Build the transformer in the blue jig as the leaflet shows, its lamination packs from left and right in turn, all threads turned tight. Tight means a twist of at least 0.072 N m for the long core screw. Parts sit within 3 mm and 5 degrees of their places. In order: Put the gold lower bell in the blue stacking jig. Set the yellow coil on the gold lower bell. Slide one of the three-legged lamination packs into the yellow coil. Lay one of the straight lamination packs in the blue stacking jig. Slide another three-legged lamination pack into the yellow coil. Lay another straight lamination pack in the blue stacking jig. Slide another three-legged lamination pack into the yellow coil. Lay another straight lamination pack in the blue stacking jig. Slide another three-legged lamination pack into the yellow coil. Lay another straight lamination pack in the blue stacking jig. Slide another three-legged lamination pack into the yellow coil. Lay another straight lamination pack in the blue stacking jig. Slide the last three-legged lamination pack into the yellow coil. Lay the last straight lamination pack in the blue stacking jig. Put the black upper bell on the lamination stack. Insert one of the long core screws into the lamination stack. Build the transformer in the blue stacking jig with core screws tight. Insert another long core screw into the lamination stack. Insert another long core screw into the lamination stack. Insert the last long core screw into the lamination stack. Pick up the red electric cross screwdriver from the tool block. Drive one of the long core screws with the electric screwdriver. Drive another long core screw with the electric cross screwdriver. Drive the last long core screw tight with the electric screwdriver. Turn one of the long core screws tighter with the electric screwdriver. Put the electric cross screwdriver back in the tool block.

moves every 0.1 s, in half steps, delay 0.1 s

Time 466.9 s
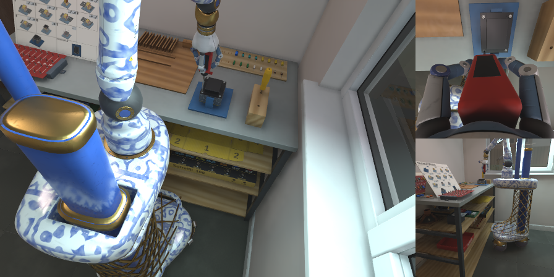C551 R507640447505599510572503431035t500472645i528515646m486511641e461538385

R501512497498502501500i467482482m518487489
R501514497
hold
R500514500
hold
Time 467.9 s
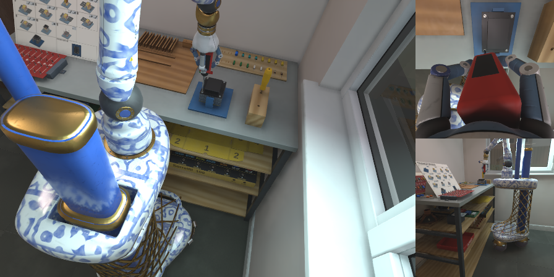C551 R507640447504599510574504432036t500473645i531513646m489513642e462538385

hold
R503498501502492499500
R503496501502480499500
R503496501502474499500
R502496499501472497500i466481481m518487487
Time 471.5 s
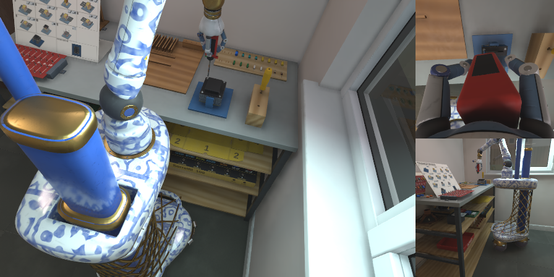C551 R512638470506599511571503430036t500472645i531513646m489513641e475543396

hold
hold
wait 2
R499500498
R499504498503500501500
R499508498t499525488i469475480m519492488
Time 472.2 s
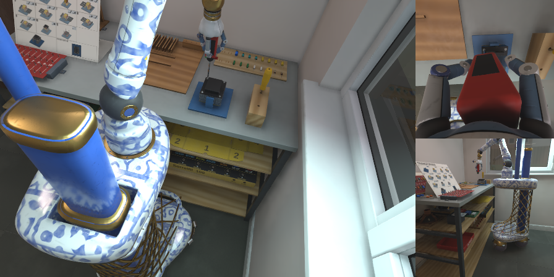C551 R512639470506599512571504430036t500472645i531513646m489513641e475543396

R500508500
R500508500e512504500
R500498500e500500500
hold
hold
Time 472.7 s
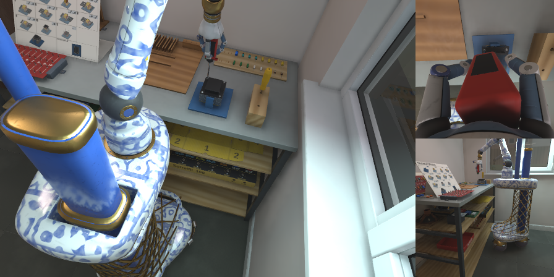C551 R512640470506599512571505430036t500472645i532512646m490513641e475543396

Rt499525488i467477480m517491489
hold
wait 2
R502500499
R500506500
R500512500500502500500
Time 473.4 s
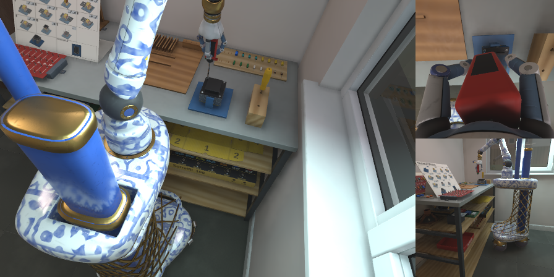C551 R512640470506599512571505430036t500472645i532512646m490513641e475543397

R500514500
R502516499
Rt499525489i466478481m516490490
Ri462485481m513484489
R501516502
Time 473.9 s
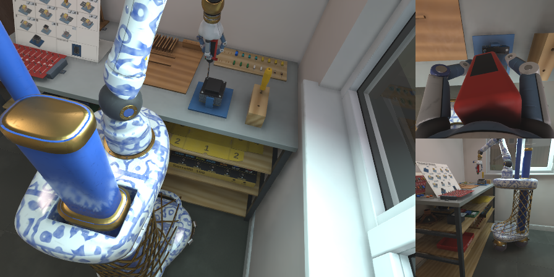C551 R512641469505599512571505430036t500472645i532512646m491513641e476543397

hold
hold
R501500502500500500500
hold
hold
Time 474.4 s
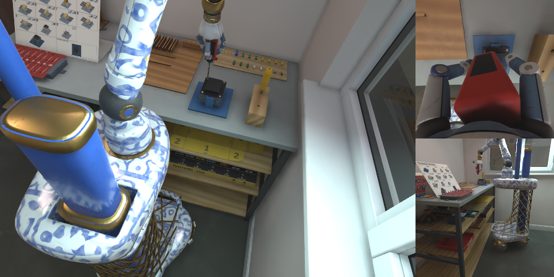C551 R512640470505599512573505431036t500473645i532512646m491513641e476543397

hold
hold
R503498501502492499500
R506494501502480499500
R504494499502474499500
R504494499502472499500i465482481m516486488
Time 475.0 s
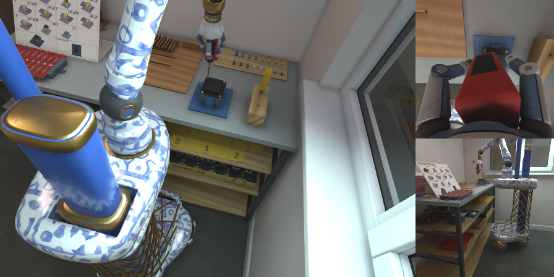C551 R512640470504599513578505437036t500472646i531513646m489512641e476543396

R502494499500472500500
R502496499500472500500i469479482m520488487
R502498499500472500500
R503498498500472500500
R502498499500482500500i469478482m520489487
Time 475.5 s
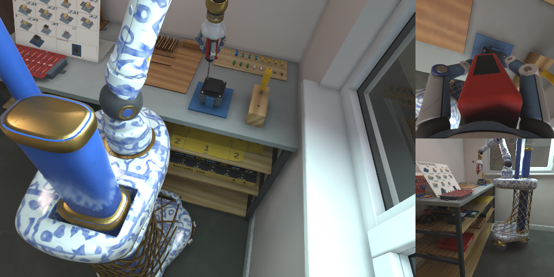C551 R513640470501599514592505462035t500472646i529515646m487511642e478544395

hold
hold
R500482500500500500500i469477481m520490487
R502468499
R504462495500502500500
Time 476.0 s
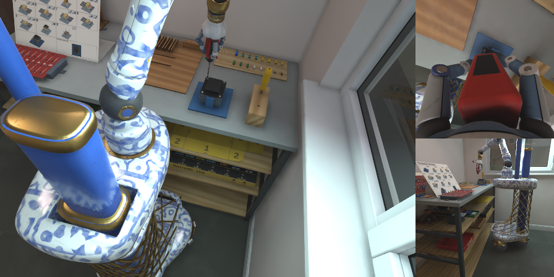C551 R513638470500599513594504467036t500472646i530514646m488512642e478544395

R514466488500504500500i470476481m520490487
R534472475500510500500
R556478461500516500500
R576484445500524500500
R591486438500528500500t499525488i468477481m519491487
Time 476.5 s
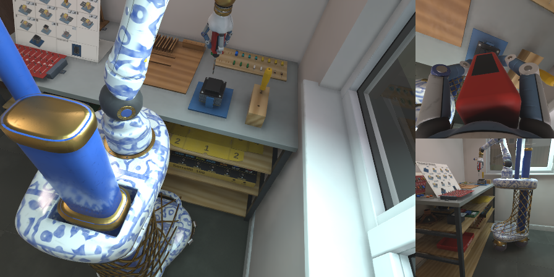C551 R519631465501599513592505461036t500472646i531513646m489512641e477543392

R596486432502530499500e525504479
R596486432502530499500
R600486430499532498500
R596488432499530498500
R591496435499528498500
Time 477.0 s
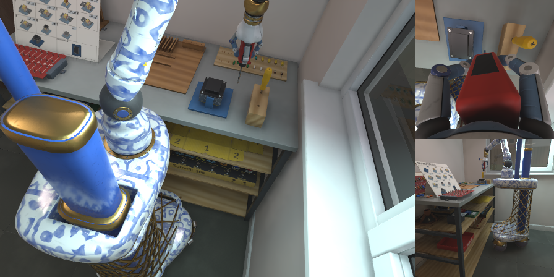C551 R547628446505599513576505436036t500472646i532513646m490513641e484545387

R583506441502526499500
R564526455500520500500t499525488i468476481m519491488
R544542469499514498500
R523546485
R508538495
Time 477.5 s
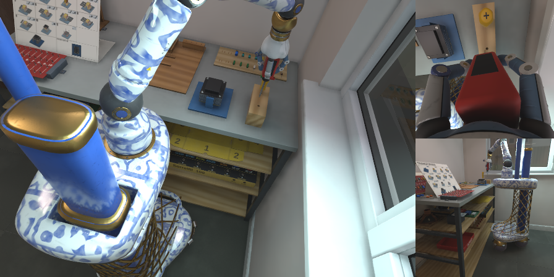C551 R564634434507599512563505423036t500472646i532512646m491513641e493549387

R499522498
hold
hold
hold
R502508503499502503500
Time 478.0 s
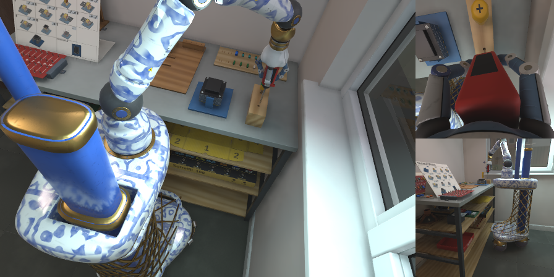C551 R564638433508599512563504423036t500472646i533512646m491513641e493549387

R503518505e519512500
R502524503499500503500
R500528500
R500536500
R500544500
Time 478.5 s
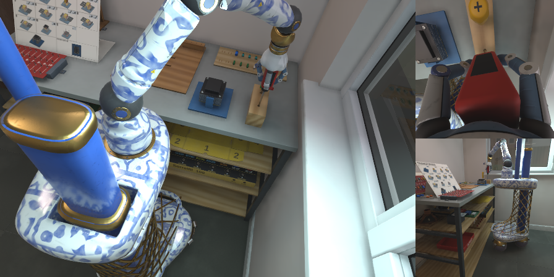C551 R565644434506599511563505422036t500472646i533512646m491513641e497552387

R500548500
R500546500
R500538500
R500528500
hold
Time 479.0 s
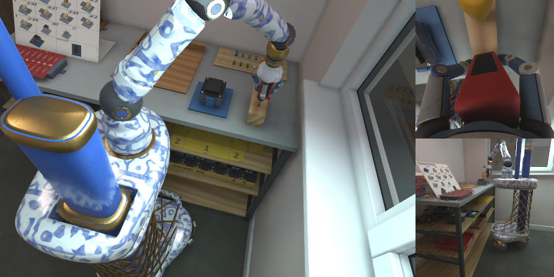C551 R565656434505599511563505422036t500472646i533512646m491513641e501555389

R499502498
hold
R500498500
R500500500t499519492i474482487m513493491
Rt500507498i491493497m505498497
Rt500499500i500500501m499500500
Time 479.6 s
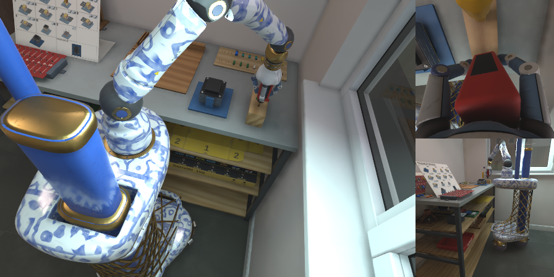C551 R565657434506599511563505422037t500472646i533512646m491513641e501555389

Rt500499500i501500500m499501500
Rt500499500i501500500m499501500
Rt500499500i501501500m499501500
Rt500495500i503503500m493503502
Rt500487500i508509500m480507504
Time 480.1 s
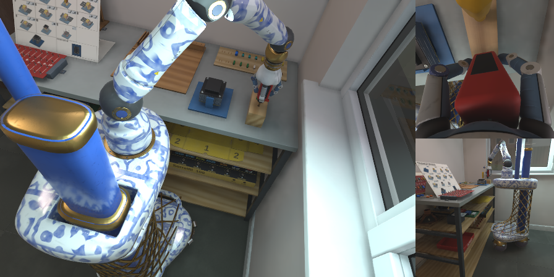C551 R565657434506599511563505422042t500469646i535513647m489515642e501555389

Rt500482500i512513499m474509504
Rt500488500i507509499m479507502
Rt500495500i501503499m487504501
Ri497499500
hold
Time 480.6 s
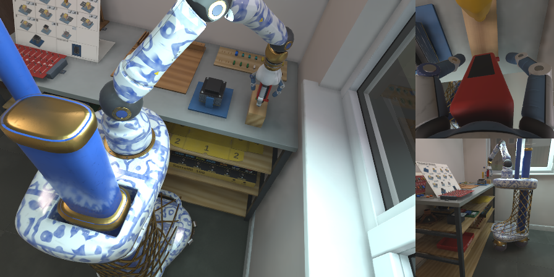C551 R565657434506599511563505422079t500452646i543524646m461524646e501555389

Rm498500500
R500496500i499500500
R500482500
R500464500
R501440502496500501500
R502418503492500503500
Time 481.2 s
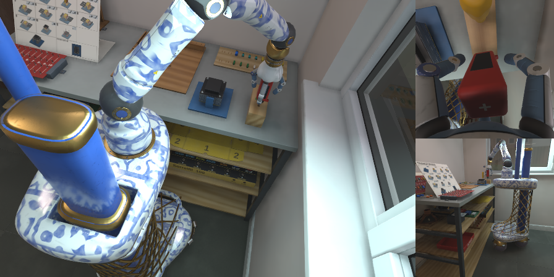C551 R565650434506599510563504422079t500452646i542524646m459523646e499553389

R504410507489500505500
R506412506488500508500e501502509
R499432503488498508500e504504507
R491454497492500505500
R470472484
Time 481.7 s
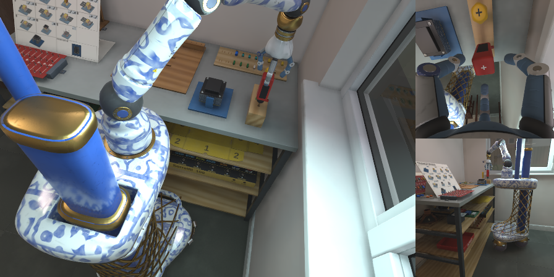C551 R565631434501600501563501422079t500452646i542524646m459523646e497552390

R450484471498500501500
R435488459
R429488458
R440490463
R456494474
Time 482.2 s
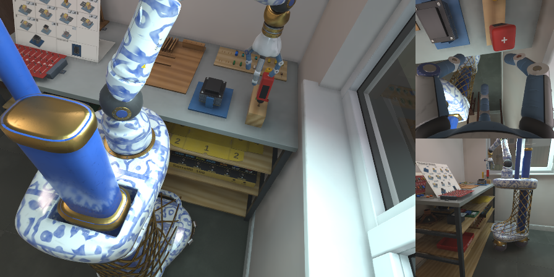C551 R549628425501600501563500422079t500452646i542524646m459523646e482543385

R480498487
hold
R500500500
hold
hold
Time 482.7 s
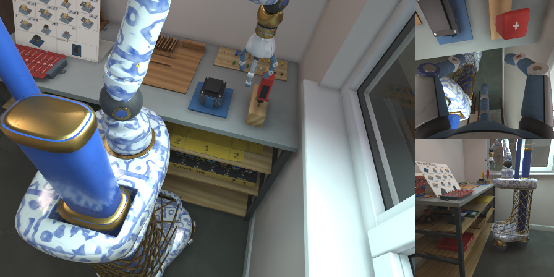C551 R547627424500600501563500422079t500452646i542524646m459523646e479542384

hold
hold
hold
hold
hold
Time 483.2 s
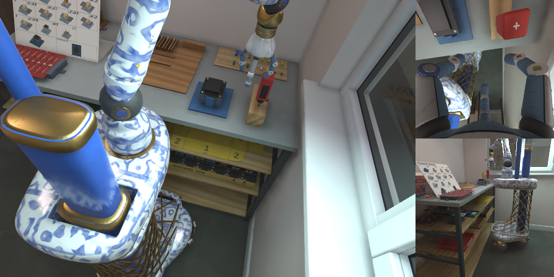C551 R547627424500600501563500422079t500452646i542524646m459523646e479542384

hold
hold
hold
hold
hold
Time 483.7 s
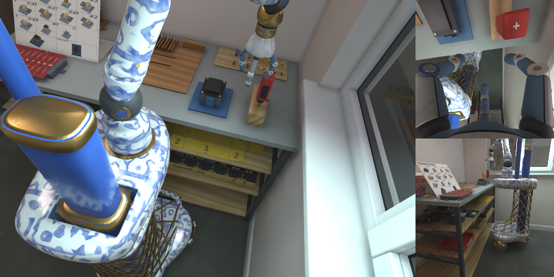C551 R547627424500600501563500422079t500452646i542524646m459523646e479542384

done
